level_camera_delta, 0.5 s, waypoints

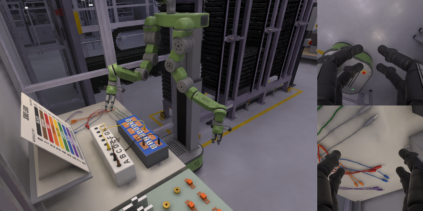R -383 622 1158, -27 95 -14, 13 -10 -99, 100, tips 18 -58 151, 18 58 151, -18 57 151, -18 -58 151. L 373 916 1068, 1 100 -1, -49 0 -87, 24, tips 18 20 146, 18 -20 147, -18 -20 147, -18 20 147. Base. Camera 1586, -3 49 87, 100 6 0

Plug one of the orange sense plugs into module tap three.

R501500498500500500526t500484495i500517495m500517495r500484495 L500501499500500500499i500500500m500500500r500500500 B500500500
